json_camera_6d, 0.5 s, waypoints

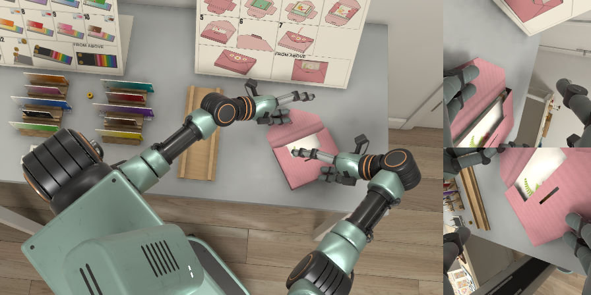R 223 40 1278, -69 -3 72, 64 43 64, 107, tips 0 -63 145, 12 61 146, -12 62 146. L 194 -106 1339, 85 -6 52, 45 -39 -80, 90, tips 0 54 146, 12 -50 147, -12 -56 147. Base. Camera 1308, 0 -30 -95
{"right": {"position": [0.223, 0.040, 1.278], "rotation": [0.333, -0.901, 0.279, 0.639, 0.433, 0.636], "gripper": 0.107, "thumb": [0.000, -0.063, 0.145], "index": [0.012, 0.061, 0.146], "middle": [-0.012, 0.062, 0.146]}, "left": {"position": [0.194, -0.106, 1.339], "rotation": [-0.252, -0.919, 0.303, 0.455, -0.389, -0.801], "gripper": 0.090, "thumb": [0.000, 0.054, 0.146], "index": [0.012, -0.050, 0.147], "middle": [-0.012, -0.056, 0.147]}, "base": [0.000, 0.000, 0.000]}

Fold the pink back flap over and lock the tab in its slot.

{"right": {"position": [0.221, 0.042, 1.281], "rotation": [0.333, -0.900, 0.281, 0.629, 0.434, 0.644], "gripper": 0.113, "thumb": [0.000, -0.063, 0.145], "index": [0.012, 0.065, 0.146], "middle": [-0.012, 0.070, 0.145]}, "left": {"position": [0.190, -0.132, 1.317], "rotation": [-0.159, -0.949, 0.271, 0.471, -0.314, -0.824], "gripper": 0.105, "thumb": [0.000, 0.061, 0.145], "index": [0.012, -0.060, 0.146], "middle": [-0.012, -0.061, 0.146]}, "base": [0.000, 0.000, 0.000]}
